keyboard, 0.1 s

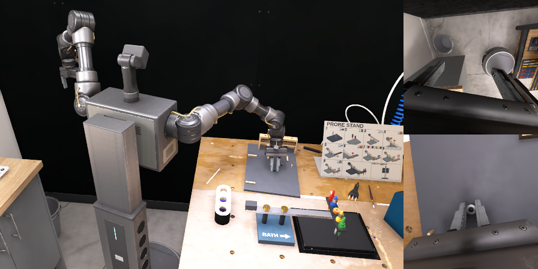R 421 1054 1414, -1 94 -34, -100 0 0, 20. L -714 738 1725, 0 100 0, 92 0 -39, 110. Base. Camera 1083, 1 51 86, 100 -2 0

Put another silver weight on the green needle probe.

R> r7 x3
